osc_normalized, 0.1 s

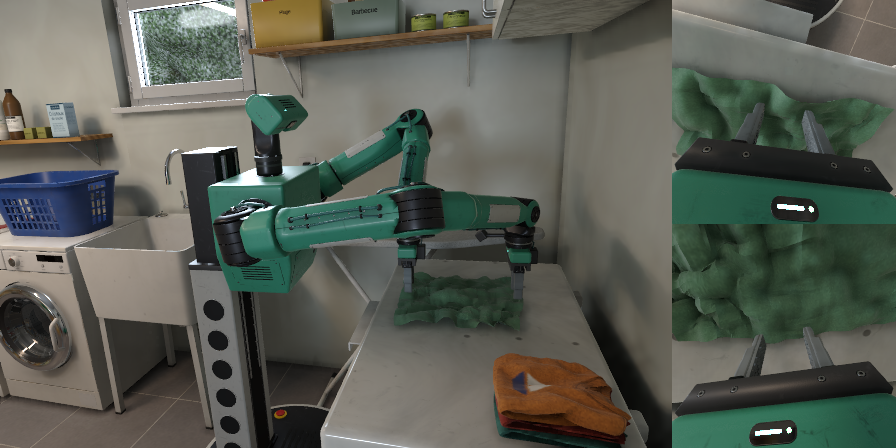R 700 14 46, 0 1 -100, 1 100 1, 50. L 423 29 46, 0 0 -100, 1 100 0, 50. Base. Camera 535 -1165 551, -24 93 -26, 97 24 -6

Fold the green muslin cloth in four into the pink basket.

[0.001, -0.004, -0.060, 0.000, 0.000, 0.000, 0.09, 0.000, -0.001, -0.056, 0.000, 0.000, 0.000, 0.08, 0.000, 0.000, 0.000]
